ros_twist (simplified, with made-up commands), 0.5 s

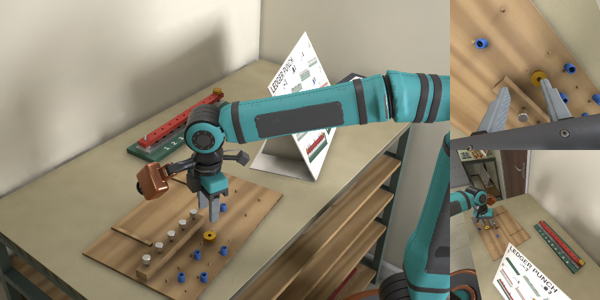R 488 287 80, 0 -1 -100, -93 37 -1, 44. Base. Camera -144 1001 878, 53 -65 -55, -78 -63 0

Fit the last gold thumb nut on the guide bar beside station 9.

twist: {linear: {x: -0.018, y: 0.023, z: -0.038}, angular: {x: 0.00, y: 0.00, z: 0.01}}
gripper: {position: 0.044}
cmd_vel: {linear: {x: 0.000, y: 0.000}, angular: {z: 0.000}}
